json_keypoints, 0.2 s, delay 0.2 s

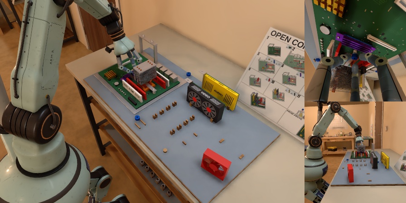R 412 137 72, 11 -43 -90, 99 -4 14, 24, tips 0 -20 147, 17 10 147, -17 10 146. Base. Camera -37 -581 726, 42 56 -71, 78 -63 -4
{"arm": {"points": [398.6, 188.9, 179.1, 390.0, 138.2, 68.5, 433.3, 136.4, 74.6], "thumb": [0.0, -20.0, 146.6], "index": [17.0, 9.8, 146.7], "middle": [-17.4, 9.8, 146.2]}, "base": [0.0, 0.0, 0.000]}

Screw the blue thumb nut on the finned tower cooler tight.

{"arm": {"points": [397.7, 188.4, 175.3, 391.6, 135.4, 65.6, 433.1, 125.7, 76.8], "thumb": [0.0, -20.1, 146.7], "index": [17.3, 9.9, 146.9], "middle": [-17.7, 9.9, 146.3]}, "base": [-0.1, -0.2, 0.000]}
